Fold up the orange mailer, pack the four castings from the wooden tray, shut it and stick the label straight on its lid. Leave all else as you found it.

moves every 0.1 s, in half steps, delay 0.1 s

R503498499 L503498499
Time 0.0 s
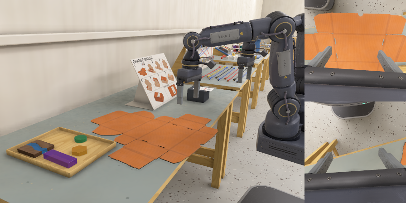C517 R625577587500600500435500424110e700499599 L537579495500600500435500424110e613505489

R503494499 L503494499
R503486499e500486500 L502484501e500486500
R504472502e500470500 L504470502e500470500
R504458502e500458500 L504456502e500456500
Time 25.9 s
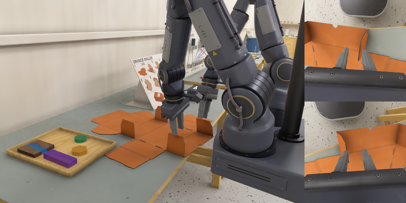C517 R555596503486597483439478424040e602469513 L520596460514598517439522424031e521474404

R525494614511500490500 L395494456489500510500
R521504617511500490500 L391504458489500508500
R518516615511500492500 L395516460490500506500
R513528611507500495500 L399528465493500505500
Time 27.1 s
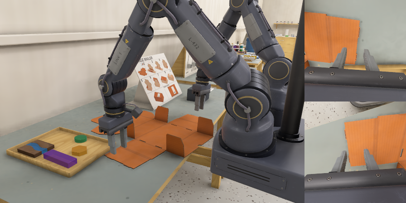C517 R561608554494600493438491422040e595481534 L473608444506600507438509422039e503488405

hold
R505522504 L505520507
R506542510 L509540513
R505546509 L509544513
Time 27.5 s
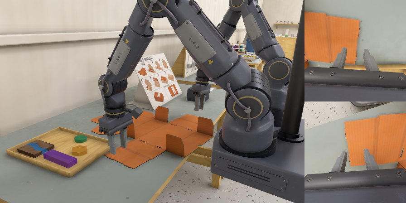C517 R561611555495600493438491422040e593484536 L473610445505600507438509422039e501490407

R503536504 L505536507
R503528499 L504528502
R501522498 L502524501
R496514494 L505514504
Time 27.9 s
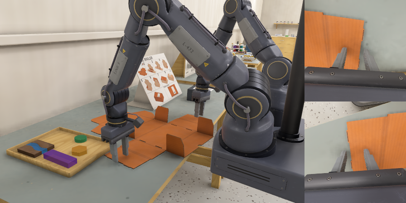C517 R561617556494600493438491422040e590488539 L474617446506600507438509422039e498493410

R492504489 L511506510
R488502483 L515502514
R486500482 L516500517
R493490488 L512490512
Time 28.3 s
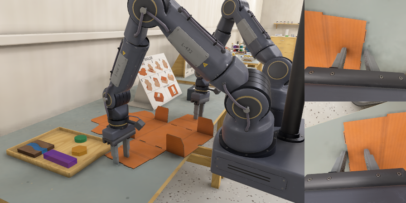C517 R560619554495600494438492422041e588489539 L475619448505600506438508422041e497493412

R495480491 L509480509
R494468488 L511468510
R493462488 L514462513
R489456481496500503507 L516456517504500497507
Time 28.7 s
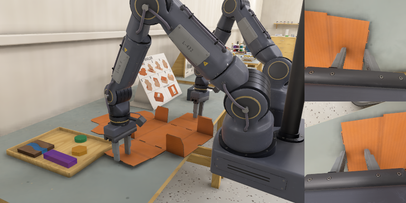C517 R559615553495600494437492422043e589485535 L475615448505600506438507422042e500490411

R484452477494500504500 L520452523507500495500
R479452470489500508500 L525452530511500490500
R475454465484498515500 L530454534518500486500
R469458458477498520500e544490510 L535458542525500481500
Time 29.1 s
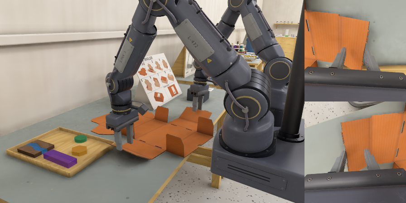C517 R557606550494599492437490423043e594481532 L478606451507599508438511422042e504486409

R464464451468498525500e545500522 L541464549532502475500
R460472445463500531500 L545472553536502471500
R458484444460500532500 L545484553540500468500
R459496447461500530500 L544498552537500469510
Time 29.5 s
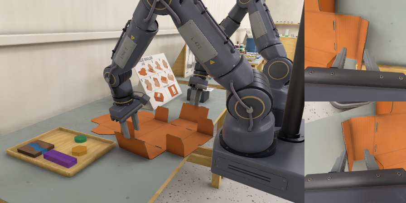C517 R551598543479595475441467426041e603479535 L484598459520595525441532426040e504486401

R466510455468500525491 L537510542532500475491
R484526477 L520526523
R504538500499500502472 L501536498503500499472
R525538526513500491500 L481538471488500512500
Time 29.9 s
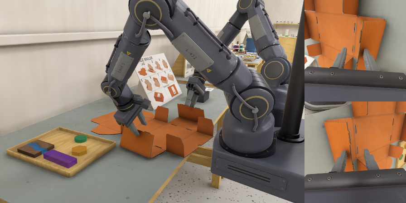C517 R544599535465583456448444435040e606486544 L490599467535583543448556435043e498494395

R538540541521500484500 L468540456479500516500
R535536542522500482500 L468538456478500518500
R525536530519500483500 L475542465480500515500
R505516507515500487500 L493518488483500512500
